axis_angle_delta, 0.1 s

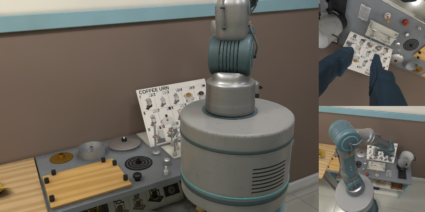R 360 -215 1303, 39 5 -92, -17 99 -1, 36. Base. Camera -759 573 1550, 87 -37 -33, -40 -91 -4

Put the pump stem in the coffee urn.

position: 2.4 4.4 2.2; rotation: 0.25 -0.86 0.45 5.6
base: 0.0 0.0 0.0
